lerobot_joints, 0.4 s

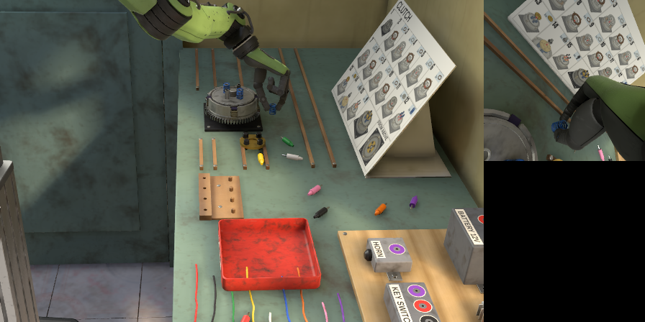R joints 2 42 62 -77 74, 305 -622 70, -33 -6 -94, 5 -100 5, 4, tips 16 33 123, 16 59 125, 7 45 63, -10 43 56. Torso joints 918. Base. Camera -1152 -597 814, 85 3 -53, 5 -100 3
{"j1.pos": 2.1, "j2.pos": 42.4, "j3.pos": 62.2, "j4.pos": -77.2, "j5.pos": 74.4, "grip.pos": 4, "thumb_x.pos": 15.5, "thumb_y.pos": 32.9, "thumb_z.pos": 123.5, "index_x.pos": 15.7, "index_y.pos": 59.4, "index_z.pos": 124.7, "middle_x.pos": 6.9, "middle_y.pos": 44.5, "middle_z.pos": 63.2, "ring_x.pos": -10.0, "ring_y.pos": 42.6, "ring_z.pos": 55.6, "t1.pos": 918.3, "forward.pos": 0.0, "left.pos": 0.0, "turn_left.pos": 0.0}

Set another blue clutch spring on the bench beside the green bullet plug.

{"j1.pos": -1.2, "j2.pos": 41.4, "j3.pos": 56.2, "j4.pos": -58.2, "j5.pos": 67.9, "grip.pos": 0, "thumb_x.pos": 16.3, "thumb_y.pos": 42.1, "thumb_z.pos": 120.8, "index_x.pos": 17.6, "index_y.pos": 50.6, "index_z.pos": 122.0, "middle_x.pos": 6.8, "middle_y.pos": 44.6, "middle_z.pos": 63.1, "ring_x.pos": -9.9, "ring_y.pos": 42.7, "ring_z.pos": 55.6, "t1.pos": 918.3, "forward.pos": 0.0, "left.pos": 0.0, "turn_left.pos": 0.0}
